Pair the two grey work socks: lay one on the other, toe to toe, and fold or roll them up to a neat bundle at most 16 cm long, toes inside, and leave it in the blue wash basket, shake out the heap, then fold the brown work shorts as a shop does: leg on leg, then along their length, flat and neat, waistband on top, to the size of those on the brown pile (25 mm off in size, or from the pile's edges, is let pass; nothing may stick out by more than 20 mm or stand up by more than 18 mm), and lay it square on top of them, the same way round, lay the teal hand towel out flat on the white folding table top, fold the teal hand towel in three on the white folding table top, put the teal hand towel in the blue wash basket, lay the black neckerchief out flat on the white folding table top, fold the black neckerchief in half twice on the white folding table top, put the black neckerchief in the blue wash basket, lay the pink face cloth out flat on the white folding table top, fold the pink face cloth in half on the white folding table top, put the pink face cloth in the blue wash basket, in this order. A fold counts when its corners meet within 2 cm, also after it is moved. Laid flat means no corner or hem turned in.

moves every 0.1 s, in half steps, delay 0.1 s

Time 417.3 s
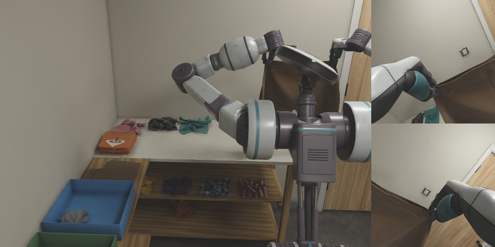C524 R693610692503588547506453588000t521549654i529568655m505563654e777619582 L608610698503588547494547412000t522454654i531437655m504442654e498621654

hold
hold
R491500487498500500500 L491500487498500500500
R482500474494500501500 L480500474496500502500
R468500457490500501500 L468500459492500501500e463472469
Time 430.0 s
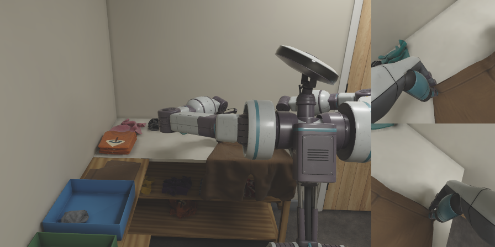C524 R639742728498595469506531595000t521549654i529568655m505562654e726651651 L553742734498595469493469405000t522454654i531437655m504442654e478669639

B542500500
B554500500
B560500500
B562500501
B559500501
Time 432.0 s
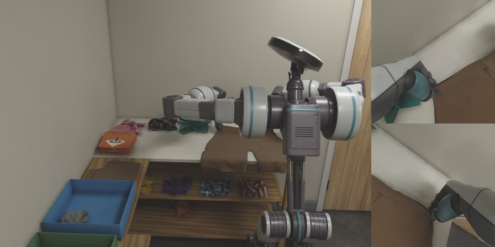C524 R642742774498595469506531595000t521549654i529568655m505562654e729651696 L556742780498595469493469405000t522454654i531437655m504442654e481669684

hold
hold
R502500504 L500498504
R501500510498500500500 L501500510498500500500
R502502520496500500500 L502502522496500500500
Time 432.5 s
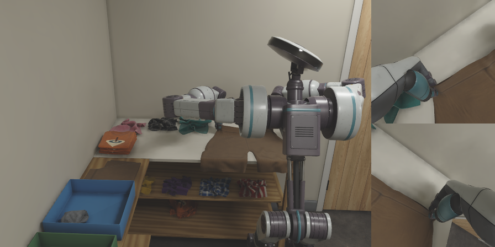C524 R643742775499595469506531595000t521549654i529568655m505562654e728651697 L556742781498595469493469405000t522454654i531437655m504442654e482669685

R501502530494500501500 L501504530494500501500
R503504538494500501500 L503504538492500501500
R504504545492502501500 L502504544492500501500
R506506547492502499500 L502504548492500501500
R504506549492500499500e456506520 L502506546492500501500
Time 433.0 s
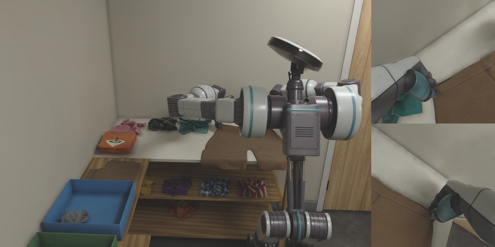C524 R643743783497593463506537593000t521549654i529568655m505562654e721654700 L557743789498593463494463407000t522454654i531437655m504442654e491671692

R502508546492500501500e454508520 L504510547492500501500
R502510546492500501500e452512520 L504512547492500501500
R504514543492500499500 L504514543492500501500
R505516539492500499500 L503514536492500501500
R503512530 L501512530494500501500
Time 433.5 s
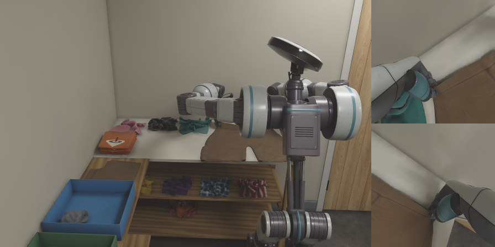C524 R644746795497589455506545589000t521549654i529568655m505562654e708658705 L557746801497589455494455411000t522454654i531437655m504442654e505672701

R500508522498500500500 L502510522
R501504512498500500500 L501506512
R500502504
L500500500500500500500
hold
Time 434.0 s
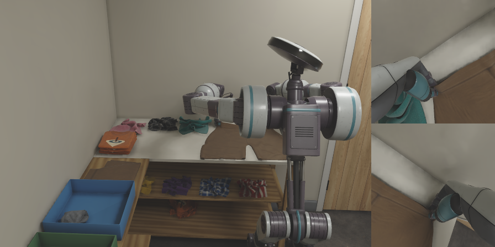C524 R644747799497588453506547588000t521549654i529568655m505562654e704660706 L558747805497588454494453412000t522454654i531437655m504442654e509672704

L500500500
hold
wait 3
Rt504533485i500479490m501491495 Lt503468487i498521491m503506496
R500500500502500500500t502516493i500491495m501501498 L500500502502500500500t502483493i499506497m501496498
R500500502506500499500t500494498i500507499m501513500 L500500502504500500500t500503498i500488499m501484500
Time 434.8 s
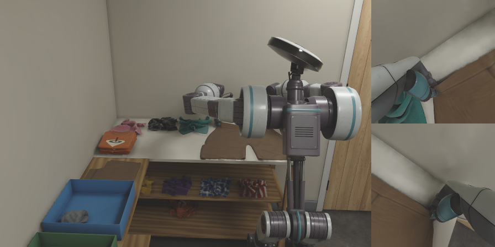C524 R644747799497588453506547588000t522550654i531568655m505562654e704660706 L558747805497588453494453412000t521454654i529437655m505441654e509672704

R500498502508500499500t499484500i499513500m501517501 L500498502506500501500t500512500i500482500m500479502e488492495
R502498502508500499500t499482500i500514500m500518501 L500498500508500499500t501514500i500480499m501482501
R500498500508500501500i500509500m500510500 L500496502508500499500t500511501
R500500500508500501500t500496500i500502500m500503500 L500498502508500499500t500504500i500496500m500497500
R500498502508500499500 L500498502506500499500i500501500
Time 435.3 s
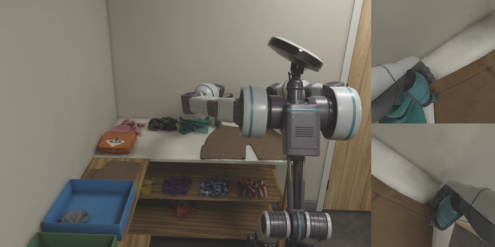C524 R644747799497591459506541591030t521533653i530583654m506583654e708659705 L558747805497591459494459409030t521467653i530416655m506418654e506672702

Rt500501500 L500500500506500501500t500499500
R500500500504500500500t500501500 L502500500504500500500
R500500500 L500500500
hold
hold
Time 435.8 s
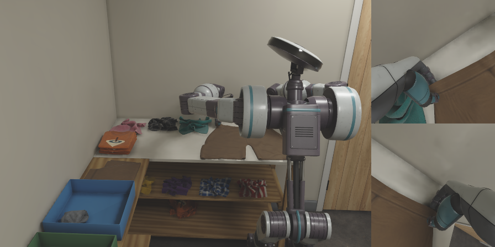C524 R644747800497593463506537593028t521533653i530582655m506582654e710658705 L558747806497593462494462408029t521466653i530418655m506417655e504672701

hold
R500498504504500498500 L500498504504500498500
R499496510508500499500 L501496508508500499500
R499492514514500499500 L501492514514500499500
R499488514518500500500e514484497 L501488516520500498500
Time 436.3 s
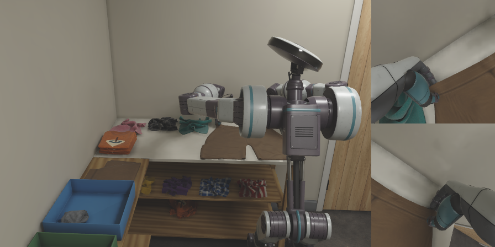C524 R644746802498595468507532594028t521533653i530582655m506582654e710658704 L558746807498594467493467406029t521466653i530418655m506417655e503672700

R501482510520500498500 L499482512522500498500
R499474506522500498500 L500478504522502498500
R502472498520500500500 L500474500520506498500
R502466496518500500500 L500470498518508498500
R503464492514500499500 L500468496516508497500
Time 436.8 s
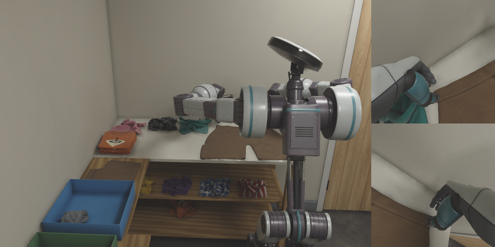C524 R645740804499599485507515599028t521534653i530582655m506582654e718652702 L558740810498599485490485402029t521466653i530418655m506417655e495671695

R501466490512500499500 L501472494512508497500
R503474490508500499500e521480490 L498478496508506499500
R503480494506500501500e515482493 L500482498506504499500
R500490496 L500490500
R502500498
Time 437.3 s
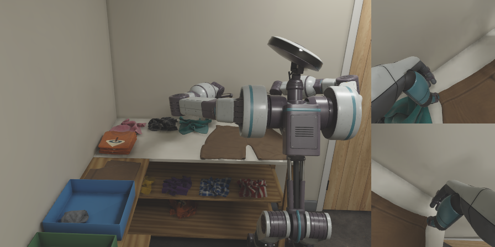C524 R645734802500600493507507599028t521533653i530582655m506582654e722648700 L558735809499600493485493401029t521466653i530418655m506417655e490670691

hold
hold
R503494488500496500500 L500498500500506500500
R506488472502490500500 L498494498502512500500
R514482455502486500500 L498490496502518498500e489490493
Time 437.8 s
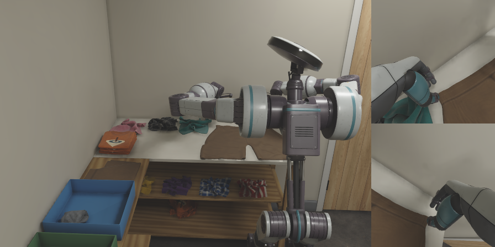C524 R646733800500600493504507600028t521534653i530582655m506582654e725648699 L558735809499600493481493402029t521466653i530418655m506417655e490670691

R519478439502482500500 L499488492502524498500
R523472426502478500500e572478456 L497488492502530498500
R525472418502474500500e577476449 L497490492502534498500
R526476414502472500500e575480444 L495490492502536496500
R526476414502472502500e574482440 L497486494504536496500
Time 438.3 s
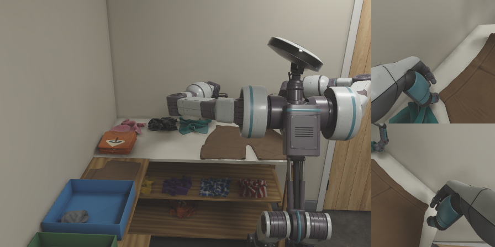C524 R651726781501600497484503599028t521534653i530582655m506582654e743643687 L557731807499600496456496410029t521466653i530418655m506417655e486668689

R524482412502474502500e570488440 L497494492502536498500
R526484412502474500500e566488440 L497494494502536498500
R526488412500472500500 L497494494502536496500
R526490414500472502500 L495496493502536496500
R526496414500470502500 L495498493502536498500
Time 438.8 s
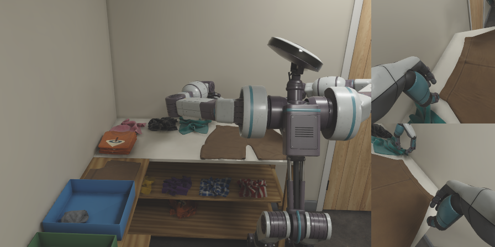C524 R658722758501600500461500592028t521534653i530582655m506582654e760641671 L556730806500600500429500429029t521466653i530418655m506417655e486670688

R526500414500470500500e552492434 L497502494502536500500
R526504414498468500500e546492436 L496500496504536500500
R524504414498466500500e544496436 L496502496502536500500
R526508414498466500500e540498435 L494502495502536500500
R526510414498466500500e538498435 L496506496502536502500
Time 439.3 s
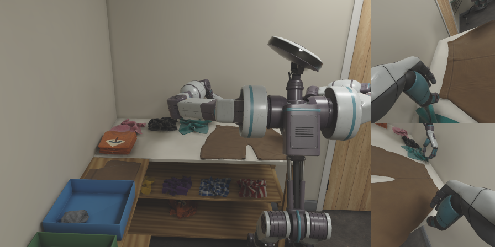C524 R664723736501600501436500577028t521534653i530582655m506582654e772640654 L555731804500600503410501455029t521466653i530418655m506417655e489673690

R525508418498466502500e534500435 L496500498504536502500
R526516414496466500500e532502439 L495506493502536502500
R524516416496466500500 L494504495502536500500
R524520416496466500500 L494510495502536502500
R523518426498470500500 L494504499502532502500
